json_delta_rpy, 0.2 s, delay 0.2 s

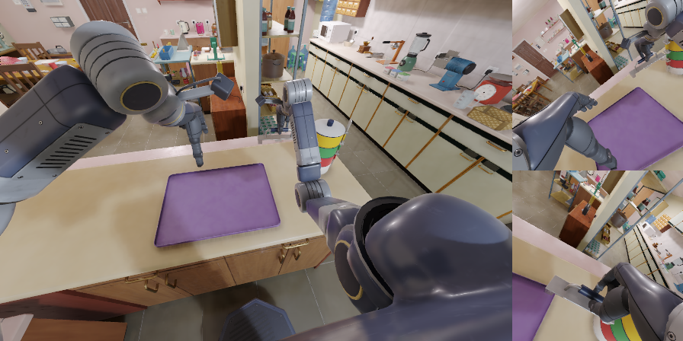R 609 -393 280, 5 -2 -100, 90 -43 5, 4, tips 15 32 124, 17 57 125, 7 45 63, -10 43 56, -22 42 51. L 466 -63 417, 3 -7 -100, -95 32 -5, 96, tips 15 12 123, 21 -106 124, 4 -106 125, -13 -107 122, -28 -104 102. Base. Camera 107 -37 681, 61 -30 -73, -44 -90 0

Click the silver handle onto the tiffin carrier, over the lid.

{"right": {"position": {"x": -7.3, "y": -37.1, "z": 28.1}, "rotation": {"roll": -0.1, "pitch": 0.2, "yaw": -1.7}, "grip": 0.00}}
